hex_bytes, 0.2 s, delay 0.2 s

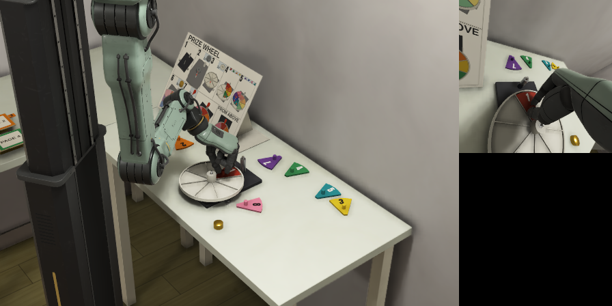R -21 1309 1828, 0 100 0, 99 0 -10, 0, tips 20 42 149, 22 68 150, 8 53 76, -13 52 67. Base. Camera 1367, 0 56 83, 100 0 0

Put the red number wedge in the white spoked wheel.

800800800800800800FFD8008008007FF815808800800800800800800800800800
